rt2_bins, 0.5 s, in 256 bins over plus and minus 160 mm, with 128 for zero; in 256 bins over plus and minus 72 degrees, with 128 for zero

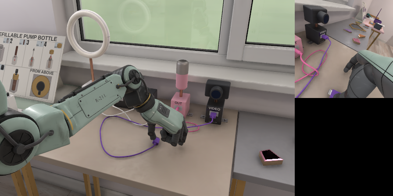R 501 338 30, 4 27 -96, 90 -42 -8, 47, tips 19 11 149, 20 102 150, 8 52 90, -13 49 80. Base. Camera 313 -322 514, 17 88 -44, 98 -19 -1

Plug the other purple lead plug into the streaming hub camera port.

0 128 128 124 128 128 128 154 128 128 128 128 128 128 128 128 128 128 128 128 128 128 128
